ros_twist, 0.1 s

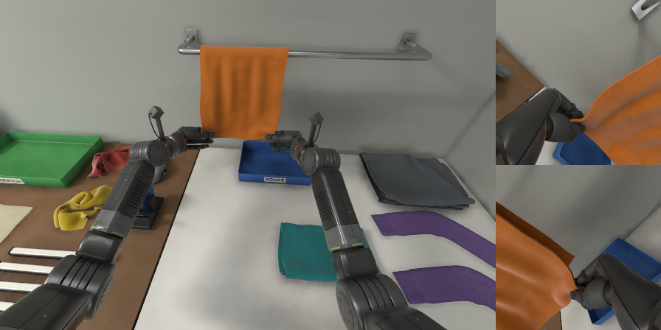R 691 -23 1022, 46 86 -22, 82 -50 -27, 0, tips 15 38 125, 22 50 125, 4 47 126, -13 47 121, -28 49 109. L 689 172 1024, 46 -86 -21, -82 -51 27, 0, tips 13 -41 125, 21 -53 126, 2 -49 126, -13 -47 122, -28 -49 109. Base. Head 4 42. Camera 80 7 1452, 74 5 -68, 7 -100 0

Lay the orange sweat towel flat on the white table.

right_twist: {linear: {x: -0.121, y: -0.006, z: 0.068}, angular: {x: 0.02, y: 0.67, z: -0.06}}
right_gripper: {position: 0.000}
right_thumb: {thumb_x: 0.000, thumb_y: 0.000, thumb_z: 0.000}
right_index: {index_x: 0.000, index_y: 0.000, index_z: 0.000}
right_middle: {middle_x: 0.000, middle_y: 0.000, middle_z: 0.000}
right_ring: {ring_x: 0.000, ring_y: 0.000, ring_z: 0.000}
right_little: {little_x: 0.000, little_y: 0.000, little_z: 0.000}
left_twist: {linear: {x: -0.109, y: 0.002, z: 0.055}, angular: {x: -0.04, y: 0.55, z: 0.01}}
left_gripper: {position: 0.000}
left_thumb: {thumb_x: 0.000, thumb_y: 0.000, thumb_z: 0.000}
left_index: {index_x: 0.000, index_y: 0.000, index_z: 0.000}
left_middle: {middle_x: 0.000, middle_y: 0.000, middle_z: 0.000}
left_ring: {ring_x: 0.000, ring_y: 0.000, ring_z: 0.000}
left_little: {little_x: 0.000, little_y: 0.000, little_z: 0.000}
cmd_vel: {linear: {x: 0.000, y: 0.000}, angular: {z: 0.00}}
head: {pan: 0.00, tilt: 0.00}
